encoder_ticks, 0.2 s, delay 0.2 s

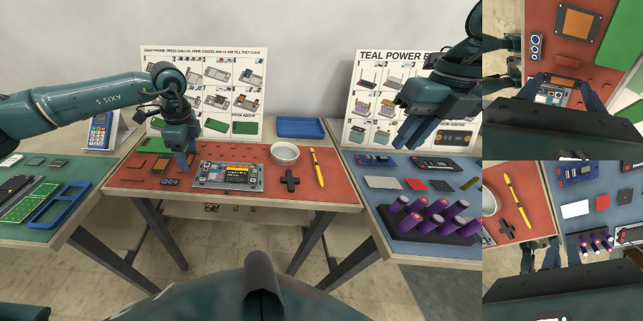R joints 104 60 -82 101 -78 108 -137, 434 -308 162, -1 0 -100, 0 -100 0, 15. L joints 93 42 -88 98 -88 93 -34, 479 185 49, 0 0 -100, 100 -1 0, 73. Torso joints 306. Base. Camera 112 7 387, 73 6 -68, 8 -100 0
3234,2733,1112,3197,1157,3281,493,15,3101,2525,1044,3160,1049,3107,1655,73,306,0,0,2048

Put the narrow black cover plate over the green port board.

3234,2734,1112,3198,1157,3281,493,15,3104,2365,1043,3132,1054,3103,1788,71,306,0,0,2048
